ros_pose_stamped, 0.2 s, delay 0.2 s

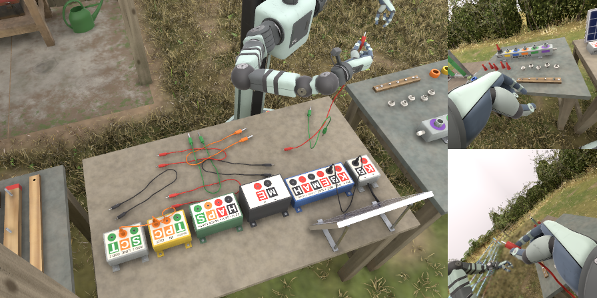R 471 -206 525, -48 87 11, 88 48 0, 2, tips 15 28 104, 14 46 105, 6 38 52, -9 36 47. L 346 374 252, 6 -54 -84, -99 -12 0, 14, tips 13 -20 104, 13 -58 105, 6 -37 62, -9 -34 55. Base. Camera 761 -1199 1238, -39 43 -81, 74 67 0
right_pose: {position: {x: 0.4712, y: -0.2063, z: 0.5246}, orientation: {x: -0.338, y: -0.574, z: -0.380, w: 0.642}}
right_gripper: {position: 0.0015}
right_thumb: {thumb_x: 0.0148, thumb_y: 0.0282, thumb_z: 0.1044}
right_index: {index_x: 0.0136, index_y: 0.0465, index_z: 0.1051}
right_middle: {middle_x: 0.0057, middle_y: 0.0381, middle_z: 0.0522}
right_ring: {ring_x: -0.0085, ring_y: 0.0363, ring_z: 0.0467}
left_pose: {position: {x: 0.3459, y: 0.3742, z: 0.2517}, orientation: {x: 0.719, y: -0.634, z: 0.211, w: 0.189}}
left_gripper: {position: 0.0145}
left_thumb: {thumb_x: 0.0127, thumb_y: -0.0205, thumb_z: 0.1044}
left_index: {index_x: 0.0131, index_y: -0.0583, index_z: 0.1054}
left_middle: {middle_x: 0.0055, middle_y: -0.0367, middle_z: 0.0621}
left_ring: {ring_x: -0.0086, ring_y: -0.0337, ring_z: 0.0551}
base: {forward: 0.0000, left: 0.0000, turn_left: 0.000}

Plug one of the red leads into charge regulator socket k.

right_pose: {position: {x: 0.4751, y: -0.2039, z: 0.6194}, orientation: {x: -0.355, y: -0.507, z: -0.451, w: 0.643}}
right_gripper: {position: 0.0000}
right_thumb: {thumb_x: 0.0180, thumb_y: 0.0536, thumb_z: 0.0931}
right_index: {index_x: 0.0176, index_y: 0.0239, index_z: 0.0936}
right_ring: {ring_x: -0.0085, ring_y: 0.0356, ring_z: 0.0474}
left_pose: {position: {x: 0.3458, y: 0.3742, z: 0.2518}, orientation: {x: 0.719, y: -0.634, z: 0.212, w: 0.189}}
left_gripper: {position: 0.0140}
left_thumb: {thumb_x: 0.0127, thumb_y: -0.0206, thumb_z: 0.1044}
left_index: {index_x: 0.0130, index_y: -0.0581, index_z: 0.1054}
left_middle: {middle_x: 0.0047, middle_y: -0.0367, middle_z: 0.0618}
left_ring: {ring_x: -0.0087, ring_y: -0.0337, ring_z: 0.0552}
base: {forward: 0.0000, left: 0.0001, turn_left: 0.000}
